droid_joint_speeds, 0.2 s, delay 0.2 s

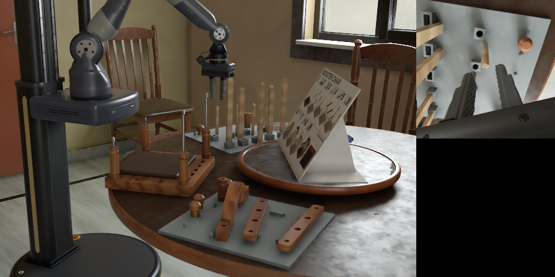R joints -28 41 90 0 49 -56, 459 213 168, 0 0 -100, -100 10 0, 28. Torso joints 546. Base. Camera 1184 -1518 535, -39 88 -27, 91 40 1

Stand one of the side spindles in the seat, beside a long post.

[0.00, 0.04, 0.01, 0.00, -0.05, 0.00, 0.75, 0.000, 0.000, 0.000, 0.00]
